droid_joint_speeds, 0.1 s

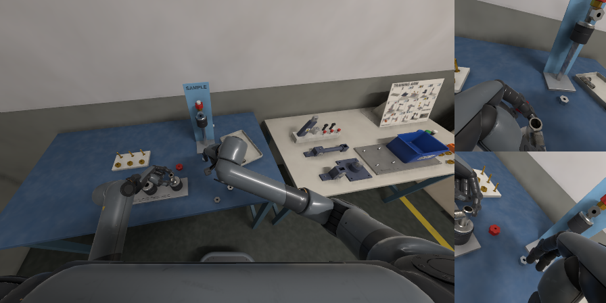R joints 29 26 -57 116 16 -76 39, 474 57 159, 0 1 -100, 83 56 0, 69, tips 17 4 124, 27 90 124, 6 89 124, -13 40 66. L joints -24 13 5 125 45 -61 30, 441 249 104, 12 -73 -68, -94 -31 16, 19, tips 16 -21 123, 25 -68 125, 6 -45 63, -14 -43 56. Torso joints 798. Base. Head 0 52. Camera 125 0 696, 62 0 -79, 0 -100 0

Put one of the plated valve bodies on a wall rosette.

[0.01, -0.01, 0.00, -0.01, 0.00, 0.00, 0.00, 0.28, 0.000, 0.000, 0.000, 0.000, 0.000, 0.000, 0.000, 0.000, 0.000, 0.000, 0.000, 0.000, 0.05, 0.11, -0.02, -0.12, 0.11, 0.00, -0.18, 0.96, 0.000, 0.000, 0.000, 0.000, 0.000, 0.000, 0.000, 0.000, 0.000, 0.000, 0.000, 0.000, 0.000, 0.000, 0.000, 0.00, 0.00, 0.00]
